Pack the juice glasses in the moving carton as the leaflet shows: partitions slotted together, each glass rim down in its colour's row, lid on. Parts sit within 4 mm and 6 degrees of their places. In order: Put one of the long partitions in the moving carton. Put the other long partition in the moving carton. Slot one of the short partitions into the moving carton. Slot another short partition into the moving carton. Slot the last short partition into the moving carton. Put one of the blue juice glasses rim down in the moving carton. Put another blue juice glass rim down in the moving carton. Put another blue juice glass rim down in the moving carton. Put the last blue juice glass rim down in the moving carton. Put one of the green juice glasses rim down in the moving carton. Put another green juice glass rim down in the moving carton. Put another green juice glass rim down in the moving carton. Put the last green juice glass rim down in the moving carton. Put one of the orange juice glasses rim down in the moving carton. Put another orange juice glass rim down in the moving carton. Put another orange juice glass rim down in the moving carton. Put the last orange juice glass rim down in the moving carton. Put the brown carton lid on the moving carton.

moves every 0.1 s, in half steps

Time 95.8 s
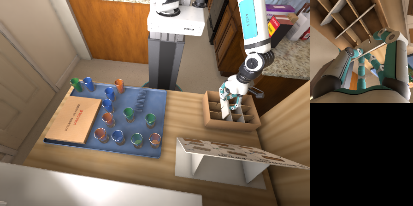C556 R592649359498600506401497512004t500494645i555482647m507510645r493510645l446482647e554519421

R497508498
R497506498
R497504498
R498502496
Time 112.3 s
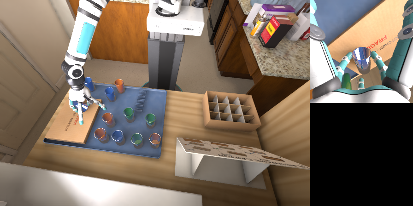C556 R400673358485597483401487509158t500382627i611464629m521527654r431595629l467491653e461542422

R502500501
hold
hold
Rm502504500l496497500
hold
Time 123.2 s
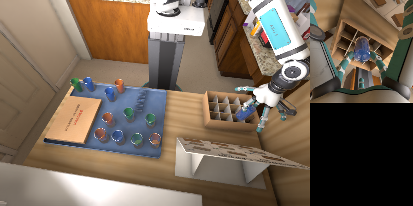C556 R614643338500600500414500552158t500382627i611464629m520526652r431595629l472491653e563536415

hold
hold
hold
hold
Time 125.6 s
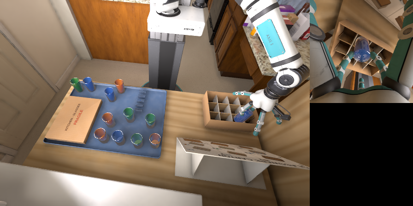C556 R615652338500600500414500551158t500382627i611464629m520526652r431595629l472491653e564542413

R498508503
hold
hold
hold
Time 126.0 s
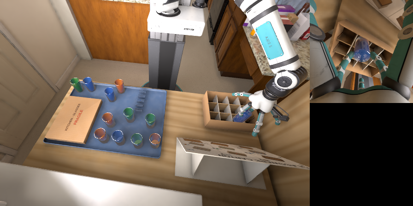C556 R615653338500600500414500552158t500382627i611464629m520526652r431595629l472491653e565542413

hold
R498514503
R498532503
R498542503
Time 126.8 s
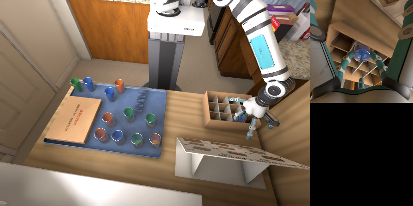C556 R615666338500600500414500552158t500382627i611464629m520526652r431595629l472491653e566551411

R498514503
hold
R499500502
hold
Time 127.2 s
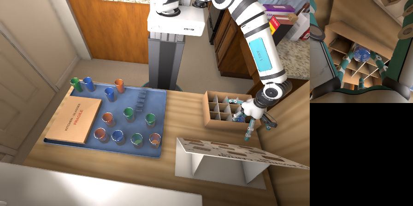C556 R615668338500600500414500552158t500382627i611464629m520526652r431595629l472491653e566552410

hold
hold
Rm503504500l496499500
Rm502504499
Rm502504499l496498500
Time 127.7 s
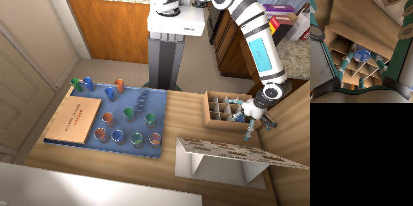C556 R615668338500600500414500552158t500382627i611464629m521529652r431595629l470490653e566552410

Rm502504499l496498500
Rm503503499l496499500
Rm503503499l496499499
Rm503503499l496499499
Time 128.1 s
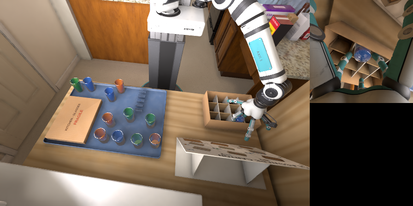C556 R615668338500600500414500552158t500382627i611464629m524532651r431595629l465489653e566552410

Rm502504499l496499499
Rm502504499l496499499
Rm502503499l496499499
Rm501502499l496499499
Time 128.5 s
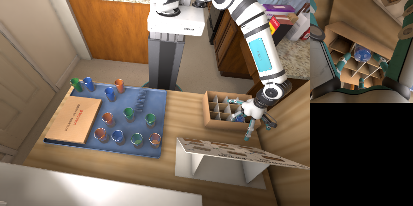C556 R615668338500600500414500552158t500382627i611464629m526536650r431595629l462488652e566552410

Rm500500499l496499499
R498494503m499498498l494498498
R495474504l496498498
R487454505l499499498
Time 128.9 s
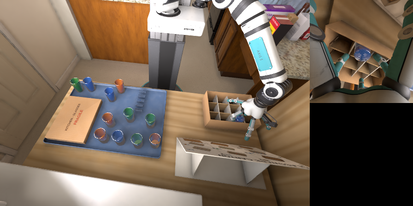C556 R615667338500600500414500552158t500382627i611464629m526535647r431595629l456486650e566551411

R453458512500502500500l502501498
R418476522500504500500l503501498
R393488526500504500500
R383492530500504500500
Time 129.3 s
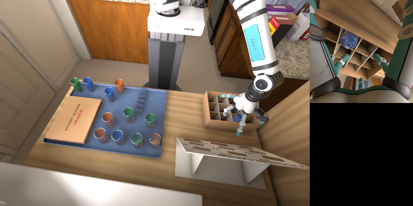C556 R603661341500600500415500553158t500382627i611464629m526535647r431595629l458487647e558536412

R379494532500506500500
R378496534
R378496531502504501500
R378496531502504501500
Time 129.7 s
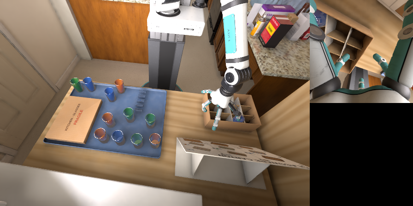C556 R574660348501600500417501556158t500382627i611464629m526535647r431595629l459487647e546524414

R379496532501504503500
R379496532501504503500
R379496532500504500500
R378496531500506500500
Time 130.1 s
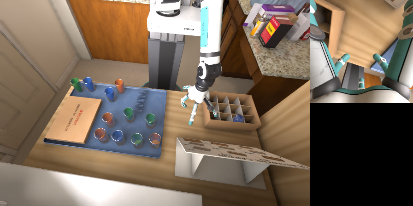C556 R548660354501600500419501559158t500382627i611464629m526535647r431595629l459487647e533516416

R378496531
R379494529501504503500
R379496532501504503500
R379496532500506500500
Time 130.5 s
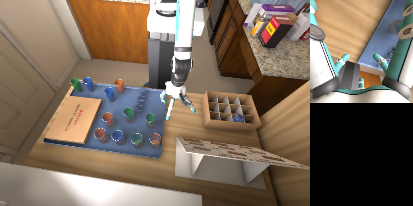C556 R521659361500600500421500561158t500382627i611464629m526535647r431595629l459487647e520512418

R379496532500506500500
R379496529
R379496532501504503500
R378496531501506503500
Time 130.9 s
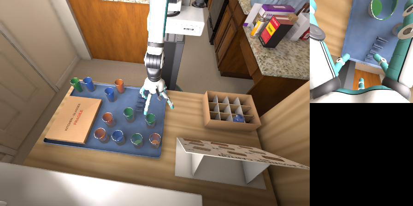C556 R495659367501600500423501564158t500382627i611464629m526535647r431595629l459487647e506510421

R378496531
R378496531500504500500
R381496530500506500500
R381498530
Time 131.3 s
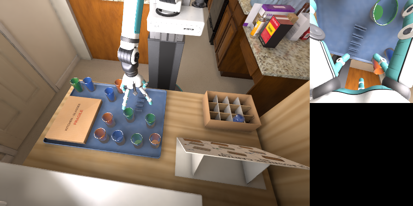C556 R469658373501600500426501567158t500382627i611464629m526535647r431595629l459487647e492510425

R381498530501504503500
R381496530501504503500
R392496528501504503500
R406498525500504500500
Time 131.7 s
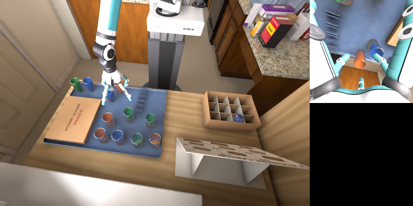C556 R446658379500600500427501569158t500382627i611464629m526535647r431595629l459487647e479513429

R429496519
R452496514501502503500
R478498507501502503500
R493498503
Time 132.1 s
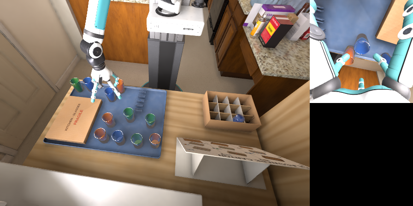C556 R432658382500600500429500570158t500382627i611464629m526535647r431595629l459487647e474516431

hold
hold
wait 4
R502498501
R504498501
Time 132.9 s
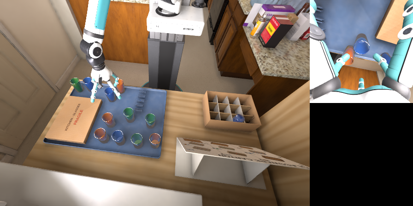C556 R432658382500600500429500571158t500382627i611464629m526535647r431595629l459487647e474516431

hold
hold
hold
R501520498
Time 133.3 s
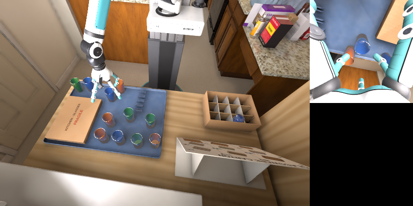C556 R432658382500600500429500570158t500382627i611464629m526535647r431595629l459487647e474516431

R501542496
R501548496500498500500
R501538498
R502520501
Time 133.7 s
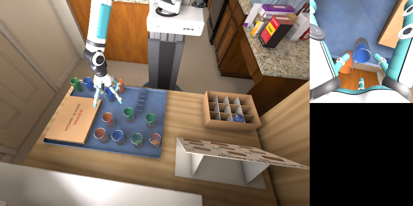C556 R432667381500600500428500570158t500382627i611464629m526535647r431595629l459487647e471522427

hold
hold
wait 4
Rm497497501l504501501
hold
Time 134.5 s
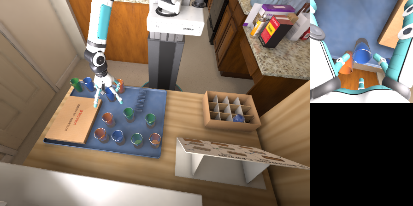C556 R432668381500600500428500570158t500382627i611464629m525535647r431595629l459487647e471522427

Rm497497501l504501501
Rm498496501l504501501
Rm498496501l504502501
Rm498496501l504502501
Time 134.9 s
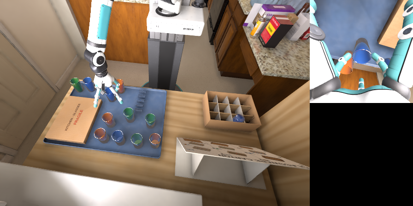C556 R432668381500600500428500570158t500382627i611464629m522530649r431595629l464488649e471522427

Rm497497501l504502501
Rm497497501l504501501
Rm497497501l504501501
Rm497497501l504501501
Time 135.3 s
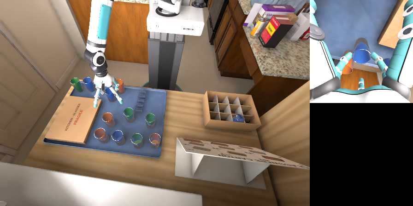C556 R432668381500600500428500570158t500382627i611464629m521528650r431595629l468490650e471522427

Rl504501501
Rm496497501
R501494503
R499470502l504502501
R494444501500498500500m495495499l504503500
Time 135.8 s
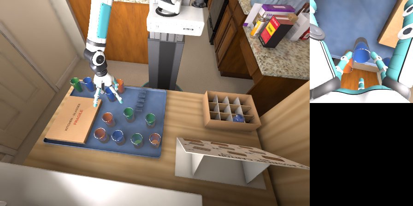C556 R432665381500600500428500570158t500382627i611464629m520528653r431595629l468489653e472521428

R465434498497488505500
R431440495492474509500
R401464489489462512500
R382488488488456514500
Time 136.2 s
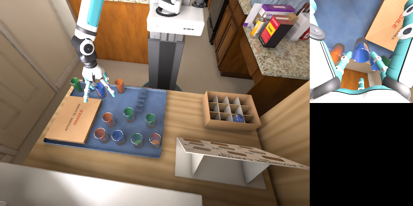C556 R419654379495600494417499556158t500382627i611464629m520527653r431595629l468489653e470517433

R375500488488454518500
R377500489490454522500
R387498491491456520500
R402498492492462519500
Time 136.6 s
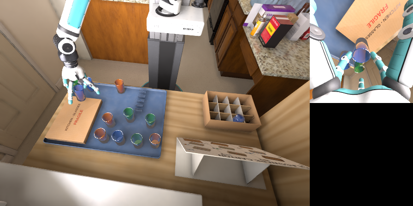C556 R392654376486598484404490525158t500382627i611464629m520527653r431595629l468489653e460525435

R425498493494472515500
R450496495496480509500
R477496499498490506500
R494496501
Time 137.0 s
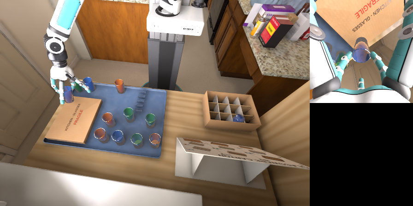C556 R379654375482596478402484510158t500382627i611464629m520527653r431595629l468489653e455530436

R503498502499500502500
hold
hold
R504508501
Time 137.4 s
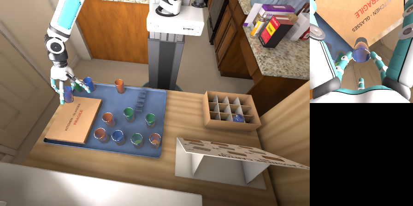C556 R379654375481596478402483510158t500382627i611464629m520527653r431595629l468489653e455530436

R507520497
R508522496
R509514494
R517506490
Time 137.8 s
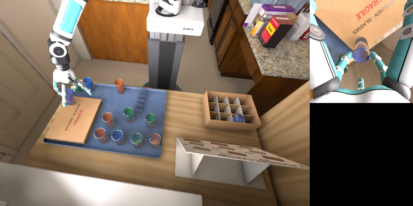C556 R381659374481596478402483510158t500382627i611464629m520527653r431595629l468489653e455533434

R526502484
R533502476
R539502471
R541506468504500498500
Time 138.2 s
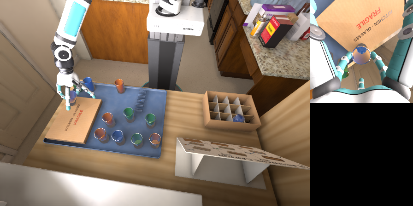C556 R387660369481596478402483510158t500382627i611464629m520527653r431595629l468489653e458532431

R541512465506500494500
R536518469507500493500
R531522475508500491500
R525524478508500491500
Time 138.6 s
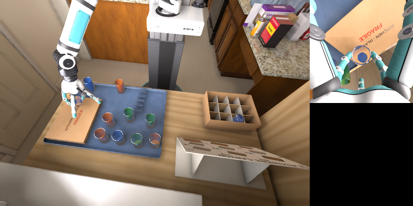C556 R394664362486598483401487510158t500382627i611464629m520527653r431595629l468490653e460536426

R522528481506500494500
R518528488500500500500
R516524494494500506500
R512520496
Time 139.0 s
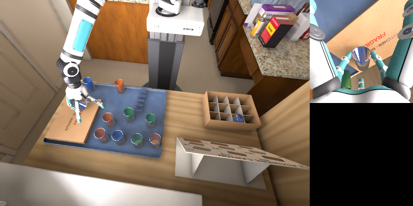C556 R398670358486598484401488509158t500382627i611464629m520527653r431595629l468490653e460541423

R509514497496500502500
R505510496
R503506499
hold
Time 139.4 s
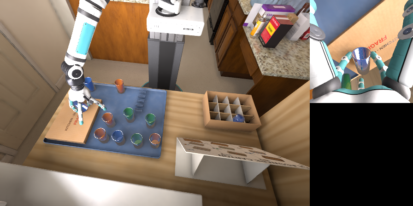C556 R399673358485597483401487509158t500382627i611464629m520527653r431595629l468490653e460542422

hold
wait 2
Rm502504500l496499500
hold
Rm502504499l496498499
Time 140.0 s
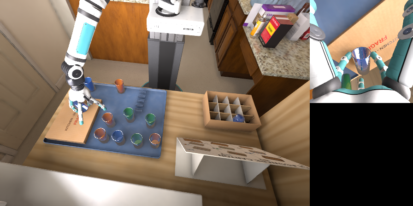C556 R399673358486597483401487510158t500382627i611464629m521529653r431595629l465489653e460542422

Rm502504499l496498499
Rm503504499l496498499
Rl496499499
Rm503503499l496499499
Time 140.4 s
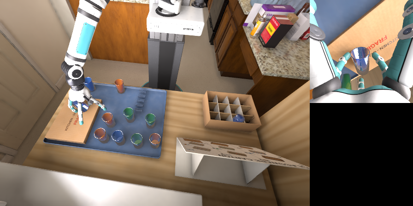C556 R399673358486597483401487510158t500382627i611464629m524533652r431595629l461487652e460542422

Rm503504499l496499499
Rl496499499
Rm502503499l496499499
Rm501502499l498499499
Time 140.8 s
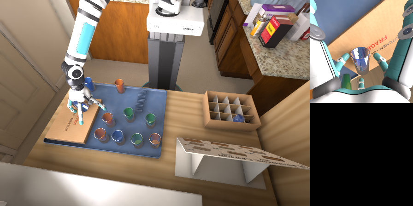C556 R399673358486597483401487510158t500382627i611464629m527536651r431595629l457486651e460542422

Rm500501499l500500499
R499498504m499500499l501500499
R484500516500496500500m499499499l502500499
R465502530500490500500m499499499l502500499
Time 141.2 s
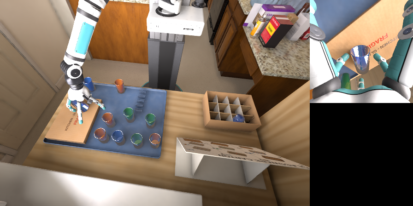C556 R397674360486597483401487507158t500382627i611464629m526537649r431595629l457486649e459543423

R451504540500488500500m499498499l502501499
R448504542500488500500m499498499l502501499
R458502534500490500500m499498499l502501499
R472500524500494500500m499498499l502501499
